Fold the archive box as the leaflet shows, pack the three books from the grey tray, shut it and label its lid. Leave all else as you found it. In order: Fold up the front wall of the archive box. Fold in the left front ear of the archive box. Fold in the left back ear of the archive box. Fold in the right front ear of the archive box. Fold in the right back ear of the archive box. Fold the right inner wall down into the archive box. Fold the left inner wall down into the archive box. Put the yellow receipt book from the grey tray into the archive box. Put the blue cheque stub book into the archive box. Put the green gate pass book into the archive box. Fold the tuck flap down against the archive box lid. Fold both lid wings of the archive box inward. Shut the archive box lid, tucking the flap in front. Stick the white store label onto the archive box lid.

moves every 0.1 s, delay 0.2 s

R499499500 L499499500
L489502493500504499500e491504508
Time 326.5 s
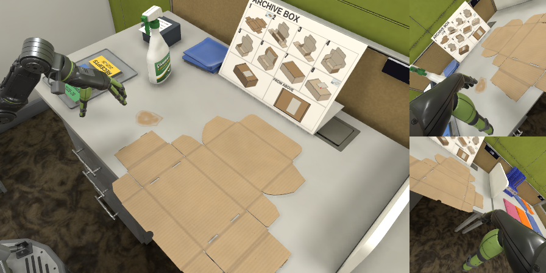C549 R462652284500600501589499546096t515488623i521606624m504606625r487607622l472604602e389594217 L433660416500600500410500455096t515512623i521394624m504394625r487393622l472396602e355663418

L473507481500511497500e478514513
R498498501 L463511474501516497500e472523510
L460512471501517497500
L461513470500517497500
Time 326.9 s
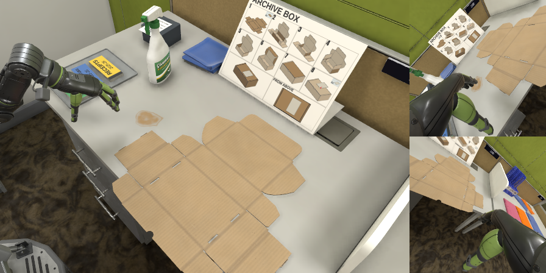C549 R462652284500600501589500546096t515488623i521606624m504606625r487607622l472604602e389594217 L425662411503600500406503465096t515512623i521394624m504394625r487393622l472396602e350666421

L461512471500517497500
L461512472500517498500
L461512472500517498500
L471509479500513498500
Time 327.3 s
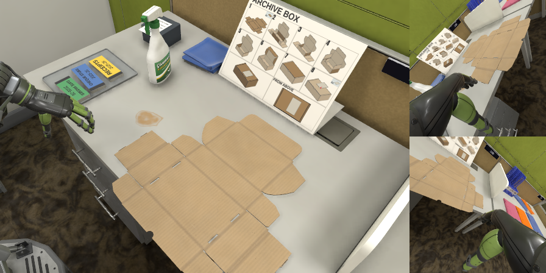C549 R462652284500600501589500546096t515488623i521606624m504606625r487607622l472604602e389594217 L409668398509600501401509490096t515512623i521394624m504394625r487393622l472396602e338676422

L487503490
hold
L500500501
hold
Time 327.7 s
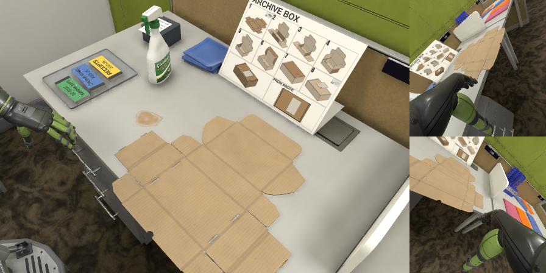C549 R462652284500600501589499546096t515488623i521606624m504606625r487607622l472604602e389594217 L399671390511599500401511505096t515512623i521394624m504394625r487393622l472396602e329682422

hold
R497499503502501501500
R496501507506501502500
R495503511511502504500e499510495 L499499500
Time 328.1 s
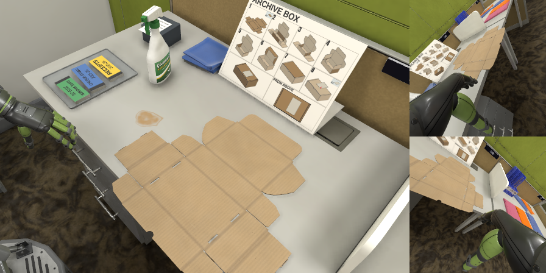C549 R462652285500600501589500546096t515488623i521606624m504606625r487607622l472604602e389594217 L400671391511599499401511505096t515512623i521394624m504394625r487393622l472396602e329682422

R493503515515504506500e499513494
R491502519519505508500e499517493
R490501523523505510500e500521493
R490498527527506512500e500527492
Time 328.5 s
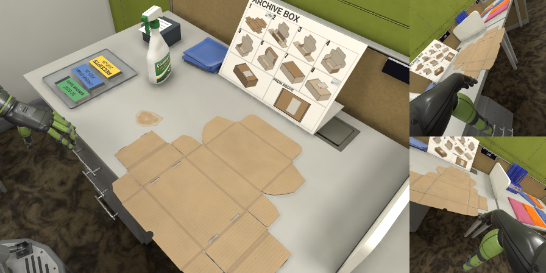C549 R459653291493598520591498541096t515488623i521606624m504606625r487607622l472604602e389598215 L400671390510599499401511505096t515512623i521394624m504394625r487393622l472396602e329682422

R490495530530508514500e501532493
R491490532533509516500e501535494
R492485534537509518500e502539496
R494480534539509521500e505540500
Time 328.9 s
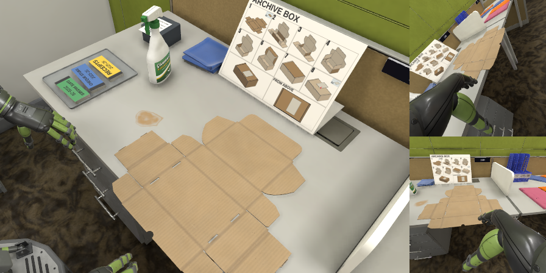C549 R454652304479577560595502531096t515488623i521606624m504606625r487607622l472604602e389609212 L400671390511599499401511505096t515512623i521394624m504394625r487393622l472396602e329682422

R498476533541509525500e506543504
R502474530542509528500e506547507
R505473527543509531500e508546512
R508475525543508535500e509547517
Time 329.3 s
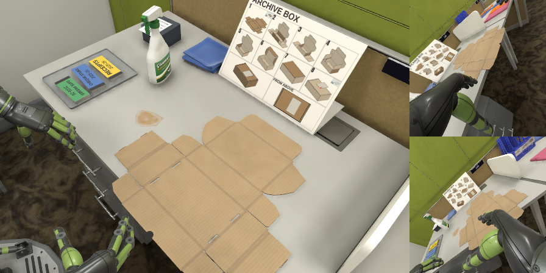C549 R452640320472520594595520524096t515488623i521606624m504606625r487607622l472604602e390627212 L400671390511599499401511505096t515512623i521394624m504394625r487393622l472396602e329682422

R512478523542506538500e511548523
R514484524540504541500
R514493528538501545500
R514500533536498548500
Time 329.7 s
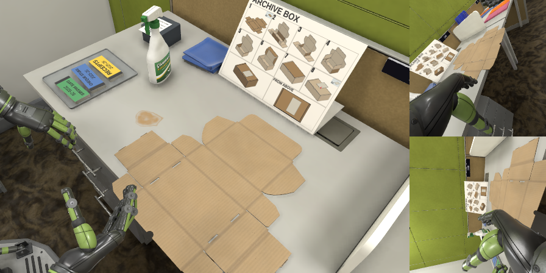C549 R457627330492448585578550538096t515488623i521606624m504606625r487607622l472604602e395648220 L400671390511599499401511505096t515512623i521394624m504394625r487393622l472396602e329682422

R515509537532497550500e515534544
R518518540527498552500e515527546
R520527541521498554500e517517545
R521534539515500555500e519507542
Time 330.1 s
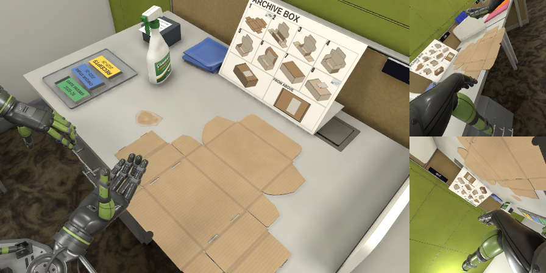C549 R467628343543424549530563571096t515488623i521606624m504606625r487607622l472604602e401665237 L400671390511599499401511505096t515512623i521394624m504394625r487393622l472396602e329682422

R521541534509502555500
R518544529505504554500
R511545523502506553500
R503542519499507553500e520483532
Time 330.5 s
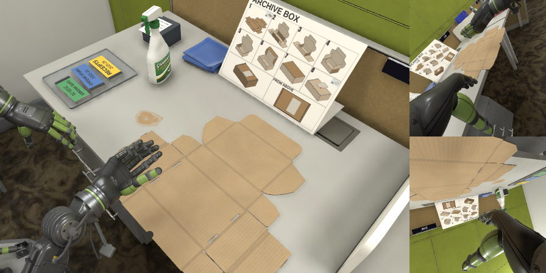C549 R478647360589473536481551584096t515488623i521606624m504606625r487607622l472604602e409670257 L400671391510599499401510505096t515512623i521394624m504394625r487393622l472396602e329682422

R495536516497507552500e520478531
R488528514497508549500e517477531
R481520514496509545500e514477530
R478511514496508540500e512477529
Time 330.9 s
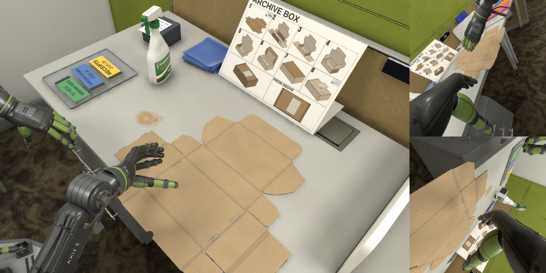C549 R479668368584547527458526587096t515488623i521606624m504606625r487607622l472604602e417663271 L400671391510599499401510505096t515512623i521394624m504394625r487393622l472396602e329682422

R477503514496508535500e509479528
R478498513496507530500e507481526
R480495512496507526500e505482523
R482493511496507522500e504482521
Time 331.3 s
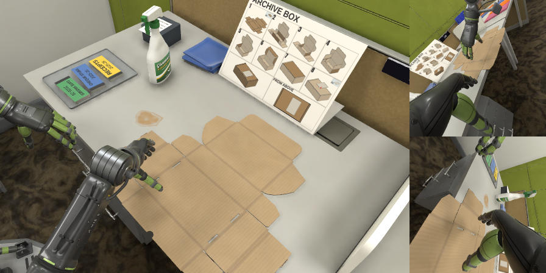C549 R468674374546588514459507591096t515488623i521606624m504606625r487607622l472604602e423653284 L400671391511599499401511505096t515512623i521394624m504394625r487393622l472396602e329682422

R484492510496506519500e502484518
R486491508496505516500e501486516
R488491506497504513500e501488513
R490492505498503510500e500491510
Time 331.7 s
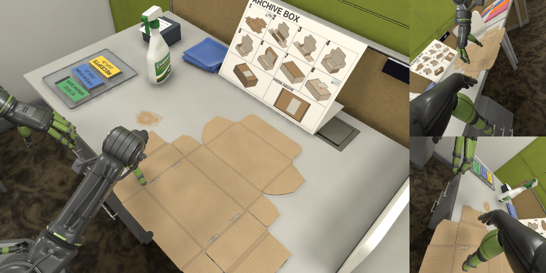C549 R459672378515599505466501594096t515488623i521606624m504606625r487607622l472604602e424645293 L400671391511599499401511505096t515512623i521394624m504394625r487393622l472396602e329682422

R492494503498503507500e500494507
R495495502499502505500
hold
hold
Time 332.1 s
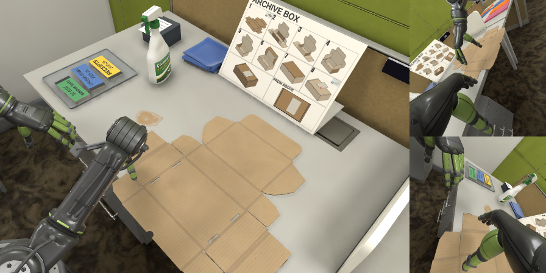C549 R455669380501600500471500596096t515488623i521606624m504606625r487607622l472604602e424641298 L400671391511599499401511505096t515512623i521394624m504394625r487393622l472396602e329682422

R499499499
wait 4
R499498499
hold
hold
hold
B501499501
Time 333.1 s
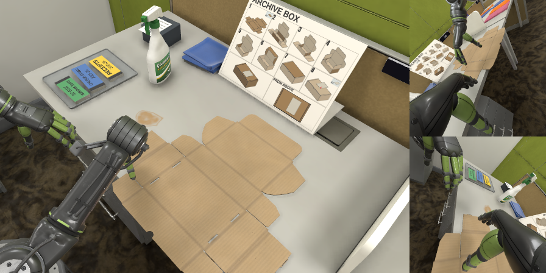C549 R454669380500600500471500596096t515488623i521606624m504606625r487607622l472604602e425641298 L400671391511599499401511505096t515512623i521394624m504394625r487393622l472396602e329682422

B503493503
R499499499 B506485507
B509475511
B513467514
B516459518
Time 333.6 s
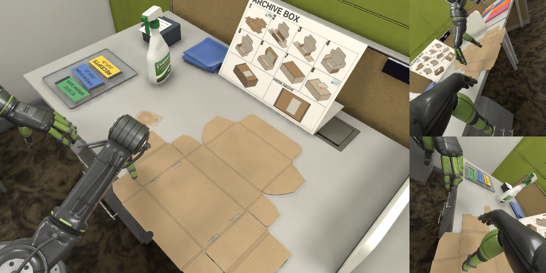C549 R455669380500600500470500595096t515488623i521606624m504606625r487607622l472604602e427641297 L401671390511599499401511504096t515512623i521394624m504394625r487393622l472396602e330682420

B519453521
B522448524
B524443525
B525440527
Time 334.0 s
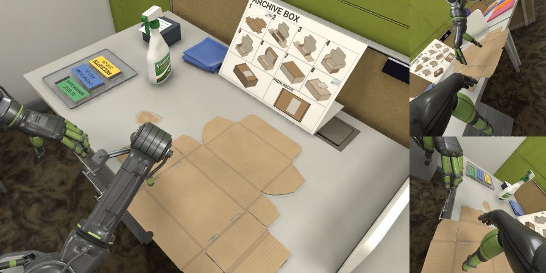C549 R467669375500600500465500594096t515488623i521606624m504606625r487607622l472604602e443641291 L412671382511599500401511499096t515512623i521394624m504394625r487393622l472396602e340682408

B525438528
B525438528
B525439527
B524441526
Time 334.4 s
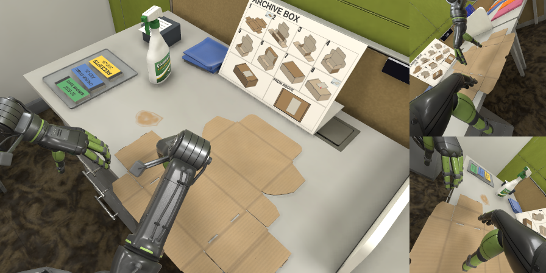C549 R484669369500600500457500590096t515488623i521606624m504606625r487607622l472604602e467641283 L429671371511599501401511490096t515512623i521394624m504394625r487393622l472396602e354682392

R499499500499500500500 B523445525
B521450523
B518456520
B515462517
